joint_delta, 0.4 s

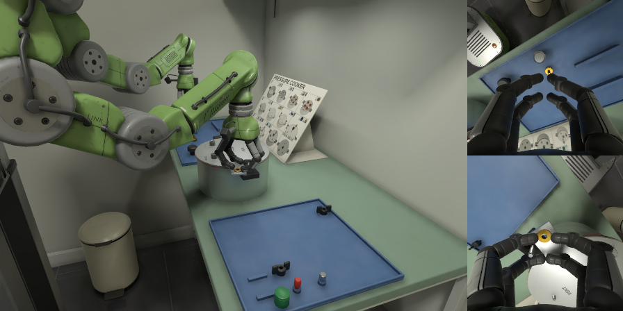R joints -25 -12 57 66 122 145 19, 452 -25 120, 0 0 -100, -62 78 0, 16, tips 18 -17 131, 18 16 131, -18 8 130, -18 -7 130. L joints 38 15 41 55 123 145 -42, 476 508 149, 0 -1 -100, 60 80 0, 5, tips 19 10 147, 18 -11 147, -18 -11 147, -18 11 146. Torso joints 786. Base. Camera 141 -639 465, 39 83 -41, 90 -43 -1

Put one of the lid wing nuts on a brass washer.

R501495523491484521482510t500494500i500506500m500513501r500487501 L500500500500500500500499i500500500m500500500r500499500 B500500500
